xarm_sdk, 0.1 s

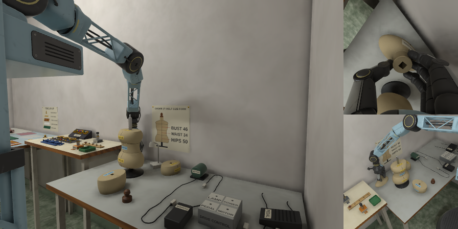R 889 72 71, -1 0 -100, 42 -91 0, 38, tips 0 -28 174, 30 25 177, 0 33 178, -30 18 175. Camera -273 -475 415, 97 23 -6, 23 -97 0
arm.set_servo_cartesian([889.3, 72.2, 71.2, 180.0, 0.4, 24.7])
arm.set_gripper_position(211)
arm.move_thumb(0.0, -28.0, 174.5)
arm.move_index(30.3, 25.2, 177.2)
arm.move_middle(0.0, 33.1, 178.3)
arm.move_ring(-30.3, 18.5, 174.6)

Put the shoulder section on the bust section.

arm.set_servo_cartesian([889.4, 72.2, 85.0, 180.0, 0.4, 30.7])
arm.set_gripper_position(130)
arm.move_thumb(0.0, -16.0, 171.5)
arm.move_index(30.3, 18.2, 175.2)
arm.move_middle(0.0, 16.1, 174.3)
arm.move_ring(-30.3, 19.5, 175.6)
